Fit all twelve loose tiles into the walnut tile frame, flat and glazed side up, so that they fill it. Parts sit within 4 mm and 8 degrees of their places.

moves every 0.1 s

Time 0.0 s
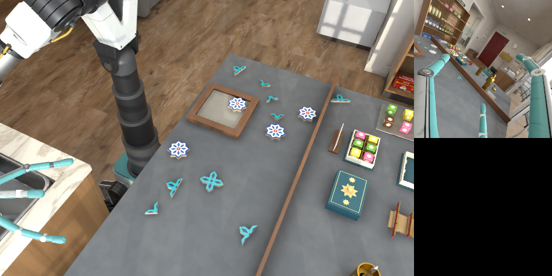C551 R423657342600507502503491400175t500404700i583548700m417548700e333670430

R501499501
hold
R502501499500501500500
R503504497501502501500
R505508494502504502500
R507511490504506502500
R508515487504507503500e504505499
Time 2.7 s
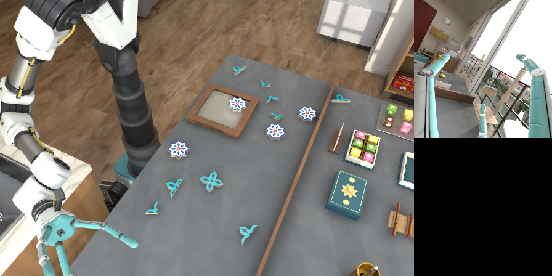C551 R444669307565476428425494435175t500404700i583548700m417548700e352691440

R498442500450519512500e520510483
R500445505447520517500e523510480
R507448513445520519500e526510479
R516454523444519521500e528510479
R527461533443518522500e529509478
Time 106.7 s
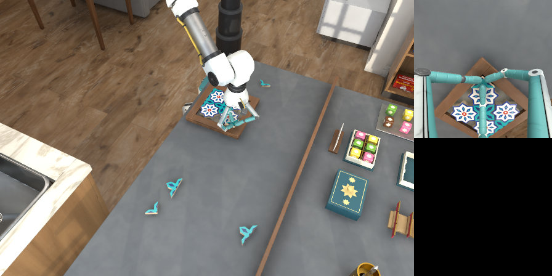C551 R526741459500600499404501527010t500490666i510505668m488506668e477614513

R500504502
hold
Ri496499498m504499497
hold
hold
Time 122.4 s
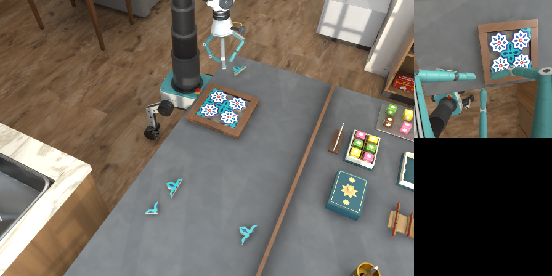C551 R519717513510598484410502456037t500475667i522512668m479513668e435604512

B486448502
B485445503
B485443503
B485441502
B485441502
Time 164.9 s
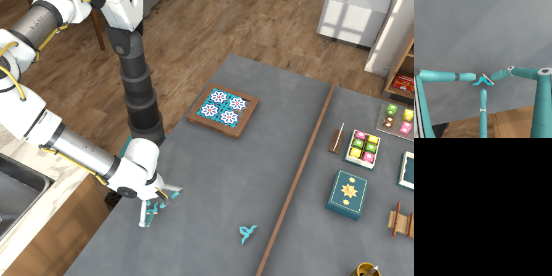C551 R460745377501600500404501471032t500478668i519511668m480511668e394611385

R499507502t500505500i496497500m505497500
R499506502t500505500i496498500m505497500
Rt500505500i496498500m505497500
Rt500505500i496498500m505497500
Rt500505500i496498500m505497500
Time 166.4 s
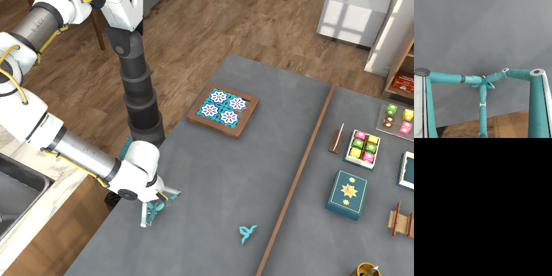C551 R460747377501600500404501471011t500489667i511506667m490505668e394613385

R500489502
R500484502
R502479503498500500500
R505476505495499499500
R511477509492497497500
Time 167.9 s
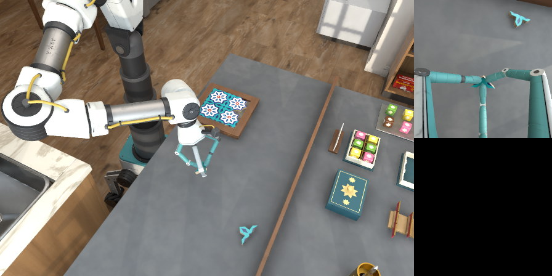C551 R502731408526594478424506436011t500489667i511506667m490505668e404638386

R559495586501479498500
R552497590502479498500
R544498593502478498500
R536499593502478498500
R528499592502479499500
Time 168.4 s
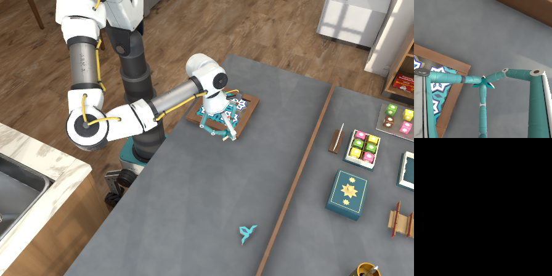C551 R522731444533594489446509416011t500489667i511506667m490505668e427663395

R521500589501479500500
R517501585501479501500
R519502578501480505500
R525502570501482510500
R530503560500484515500
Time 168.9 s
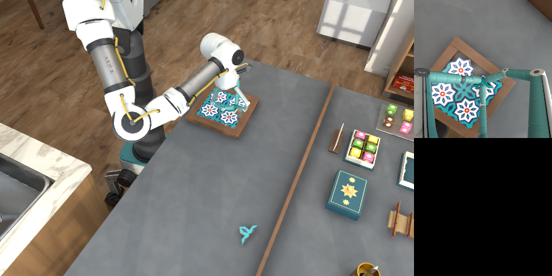C551 R532732475528596499469508405011t500489667i511506667m490505668e449675410

R533504552500486518500
R530504543499488519500
R525505535499490518500
R518507526499493515500
R512509517499495511500
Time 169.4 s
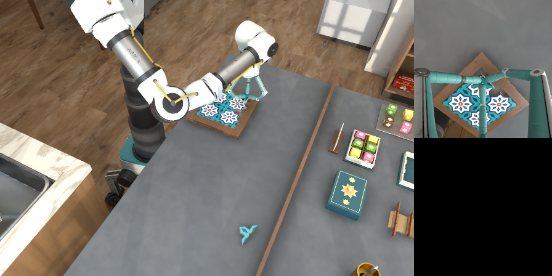C551 R541735490504600501482501402011t500489667i511506667m490505668e474676427

R506510510
R502509505
R500507502
R499505501e498504503
hold
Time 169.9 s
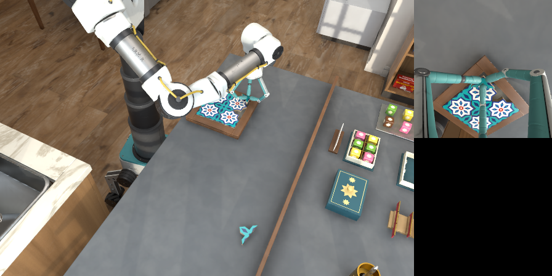C551 R542739492500600500484500401011t500489667i511506667m490505668e477676431

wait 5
R499500501
hold
hold
hold
R500501500
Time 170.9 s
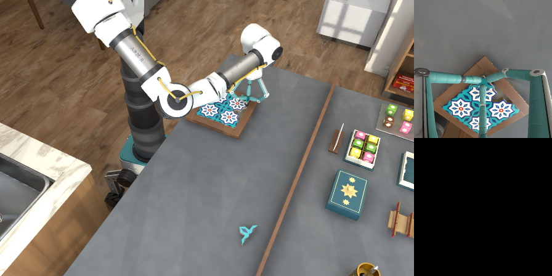C551 R542739492500600500484500401011t500489667i511506667m490505668e476677431

R501502500499500501500t500501500i497498498m504499498
R501505500
R501506501
R500507501
R499507501
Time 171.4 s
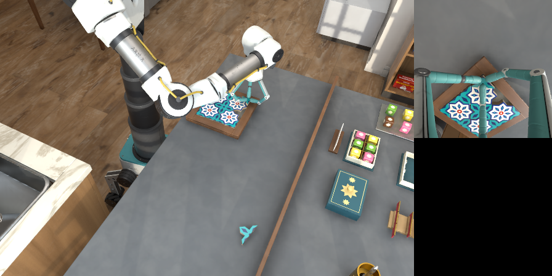C551 R542741491499600500484500401011t500489667i512506667m490505668e477677432

hold
hold
hold
hold
Ri498499498m502500499
R499497501t500501500i499500500m501500500
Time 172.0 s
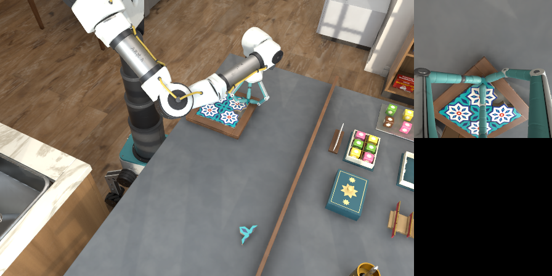C551 R542743491499600500484500401011t500489667i511506667m490505668e476677432

R499495501t500499500i501500500m499500500
R499491501t500498500i501501500m499501500
R500488501t500497500i502501500m498501500
R500483501500500499500t500493500i506504500m494504500
R499475498500500497500t500488500i510506500m490506500
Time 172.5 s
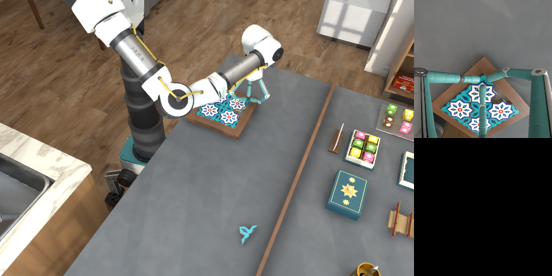C551 R542739491500600500484500401018t500485667i514507667m487507668e477676432

R498467493500500494500i507505500e497487480
R495465484500501489500m495503500e489482466
R492467475500502484500
R489472464499503480500
R488475455498504477500
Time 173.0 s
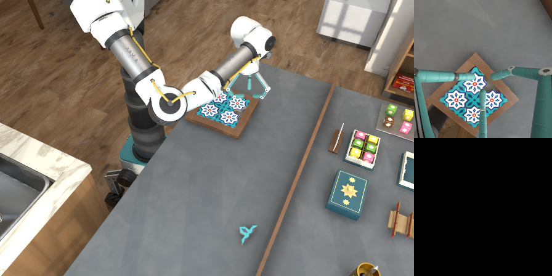C551 R542727484516599499482502402037t500475667i521512667m478512668e471671419

R486479443496506477500
R486482434494507479500
R486485426492508484500
R487486421491508488500
R488489418491508492500
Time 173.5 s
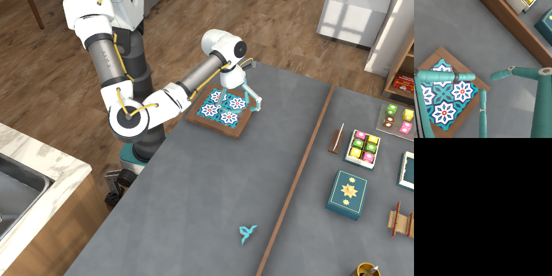C551 R538720457540591488474500404037t500475667i521512667m478512668e449663400

R488491417491508495500
R488494416491509497500
R488496415491509497500
R488498415491509497500
R488500415492508497500
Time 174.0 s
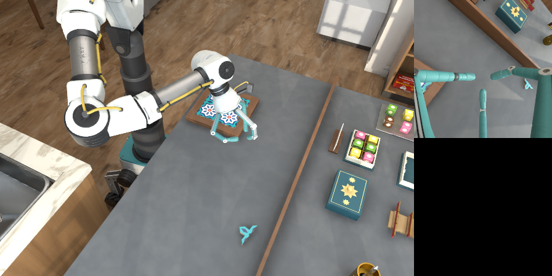C551 R533718422543586473462490408037t500475667i521512667m478512668e430650389

R488501415493508498500
R489501415494508500500
R490501416498508503500
R491502419502507507500
R492502426507506511500
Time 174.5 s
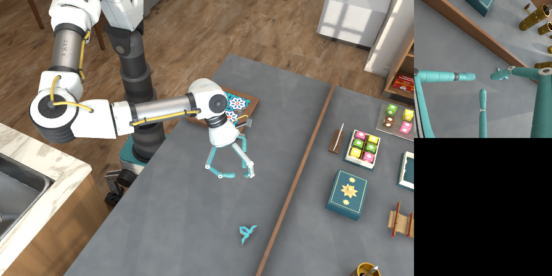C551 R528719387538585464453484413037t500475667i521512667m478512668e417640385

R494502434510505513500
R496503446513504514500
R498504457514503514500
R499506469512502512500
R499507480510502508500
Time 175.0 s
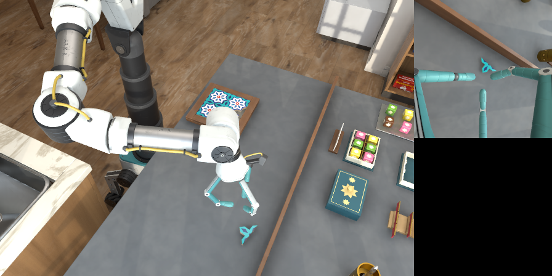C551 R525722366520595478451490414037t500475667i521512667m478512668e422640385

R499506490506501505500
hold
hold
hold
hold
Rt500501501i500500501
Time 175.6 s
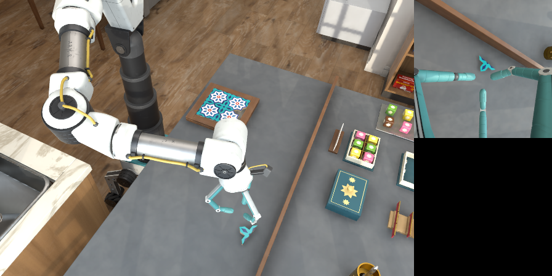C551 R524724364515597483450493414037t500475667i521512667m478512668e425641386

Rt500513509i497499509m503499509
Rt500535521i491498528m508495528
Rt500558520i479494539m518489539
Rt500571503i484497531m513491531
Rt500564485i482493513m516490513
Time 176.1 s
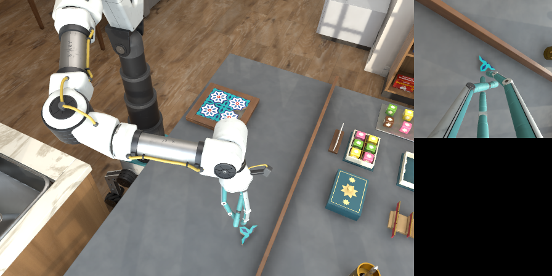C551 R524724364515597483450493414036t500550689i506510712m490505712e425641386

Rt500538484i488495502
Rt500513492i495498499m505497499
Rt500495504i497498495m503500495
Rt500470517i499495480m502502481
Rt500444521i506497455m495506456
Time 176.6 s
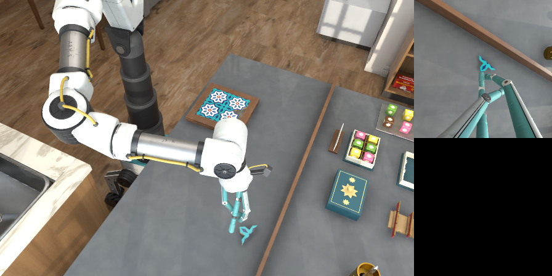C551 R524724364515597483450493414031t500553690i498507700m502495698e425641386

Rt500441515i514501443m487512445
Rt500460506i513501461m485513460
Ri505504481m491510479
Rt500490502i504502494m497504493
Rt500497500i502501494
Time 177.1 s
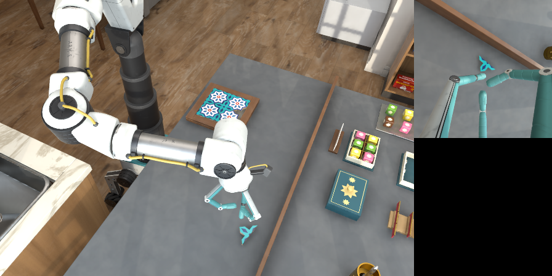C551 R524724364515597483450492414008t500501700i513508649m487508647e425641386

hold
R500496500500504499500
R500494499500509497500
R502494496500518493500
R503495494500526490500
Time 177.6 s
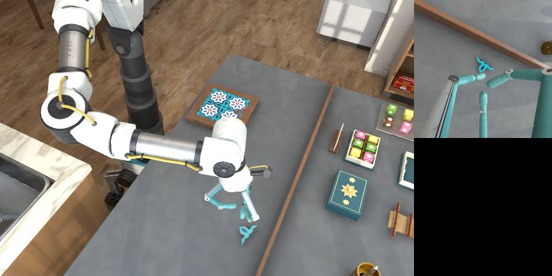C551 R525723362517597481440495420008t500500700i513508646m487508646e424641385

R505496492501534487500
R506496491502538485500
R506499490503541484500
R506503489504541483500
R506508489505540483500
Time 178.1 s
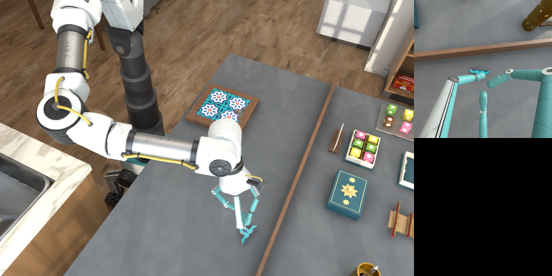C551 R528723357524593473409513461008t500500700i513508646m486508646e422641386

R506513491505536484500
R504521493504529487500
R503526495503520491500
R501525498502512495500
R500519500
